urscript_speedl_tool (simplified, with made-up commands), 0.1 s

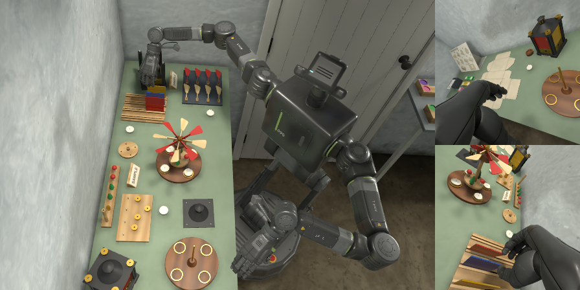R -168 1344 1291, 1 100 5, -27 5 -96, 20, tips 15 30 124, 21 64 126, 4 65 125, -13 65 122, -27 67 109. L 222 1234 433, 0 100 0, 74 0 67, 96, tips 15 12 123, 21 -106 124, 4 -106 125, -13 -107 122, -28 -104 102. Base. Camera 1521, 8 81 57, 99 -10 0

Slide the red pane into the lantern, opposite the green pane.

right: speedl(in_tool([0.043, 0.081, 0.039, 0.06, -0.07, -0.66]), a=5)
right: rq_move(203)
right: set_thumb([0.000, 0.000, 0.000])
right: set_index([0.000, 0.000, 0.000])
right: set_middle([0.000, 0.000, 0.000])
right: set_ring([0.000, 0.000, 0.000])
right: set_little([0.000, 0.000, 0.000])
left: speedl(in_tool([0.000, 0.000, 0.000, 0.00, 0.00, 0.00]), a=5)
left: rq_move(0)
left: set_thumb([0.000, 0.000, 0.000])
left: set_index([0.000, 0.000, 0.000])
left: set_middle([0.000, 0.000, 0.000])
left: set_ring([0.000, 0.000, 0.000])
left: set_little([0.000, 0.000, 0.000])
set_base([0.000, 0.000, 0.00])
